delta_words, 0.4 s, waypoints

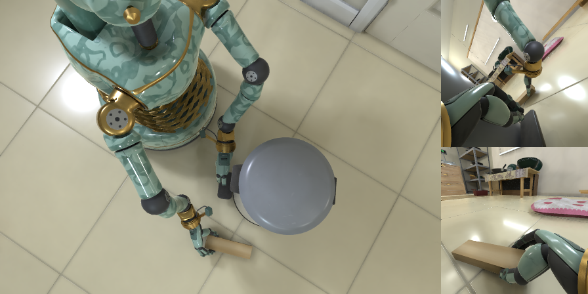R -5 1197 -119, 68 70 -21, -27 -2 -96, 39, tips 13 16 104, 17 66 105, 4 68 104. L 17 1134 90, -1 88 -47, 2 47 88, 0, tips 12 -34 104, 18 -42 105, 4 -41 105. Camera 1224, 1 98 18, 100 -1 0

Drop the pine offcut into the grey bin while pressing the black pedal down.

R right 2 up 96 near 2 tipnear 6 cw 9 close 15t504537485i500470490m500489498 L right 0 tipaway 0t500496499i499502499m500500499
